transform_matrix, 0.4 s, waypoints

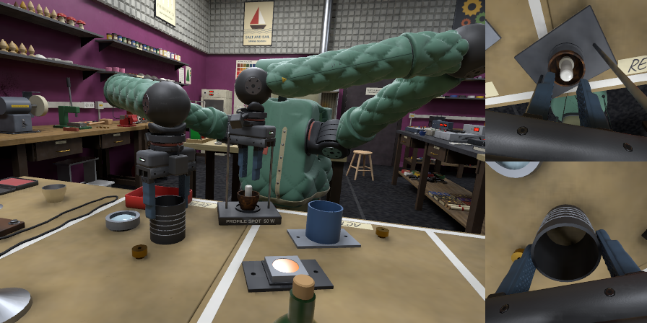R 844 56 66, 0 0 -100, -98 18 0, 72. L 652 146 113, 0 0 -100, -18 -98 0, 29. Base. Camera 1277 449 280, -87 -45 -19, -47 88 4
right matrix: -0.179 -0.984 0.000 0.844 -0.984 0.179 -0.002 0.056 0.002 0.000 -1.000 0.066; gripper: 0.072
left matrix: 0.984 -0.180 0.000 0.652 -0.180 -0.984 -0.001 0.146 0.000 0.001 -1.000 0.113; gripper: 0.029
base: 0.000 0.000 0.000

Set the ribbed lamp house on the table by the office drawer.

right matrix: -0.179 -0.984 -0.005 0.844 -0.984 0.179 0.004 0.056 -0.003 0.006 -1.000 0.065; gripper: 0.091
left matrix: 0.984 -0.181 0.000 0.652 -0.181 -0.984 -0.001 0.146 0.000 0.001 -1.000 0.113
